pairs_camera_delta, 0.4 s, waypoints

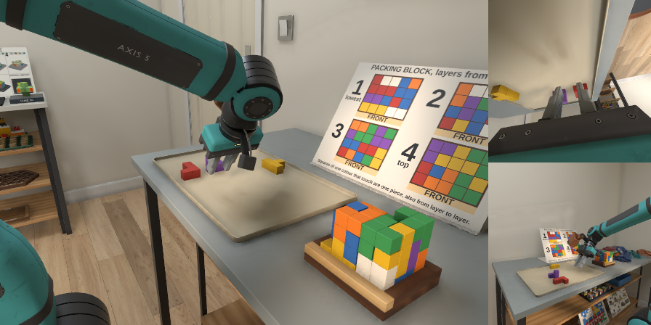R -54 8 699, -31 57 76, -85 19 -49, 27. Camera 321, 0 -94 -35

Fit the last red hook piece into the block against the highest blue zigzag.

position x=-50 y=-6 z=+41 rotation rx=+7.0 ry=-1.5 rz=+4.0
